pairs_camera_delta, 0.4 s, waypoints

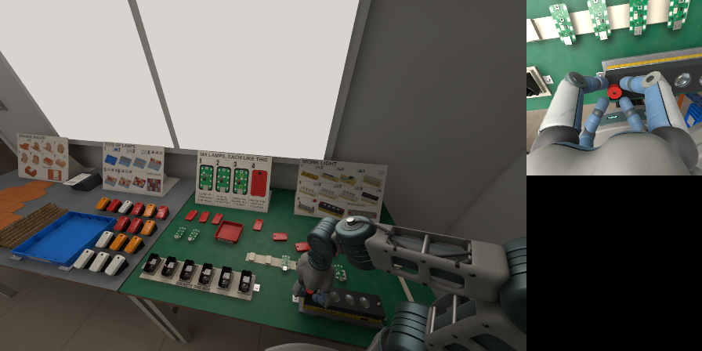R 149 359 560, 0 82 57, 46 51 -73, 34, tips 0 -27 158, 26 0 157, 0 27 157, -27 0 157. Base. Camera 711, 0 -82 -57

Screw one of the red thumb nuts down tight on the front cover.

position x=+0 y=+1 z=+1 rotation rx=+0.2 ry=-0.3 rz=-0.2 grip=-10 thumb thumb_x=+0 thumb_y=+6 thumb_z=+0 index index_x=-5 index_y=+0 index_z=+0 middle middle_x=+0 middle_y=-5 middle_z=+0 ring ring_x=+5 ring_y=+0 ring_z=+0 | base forward=+0 left=+0 turn_left=+0.0
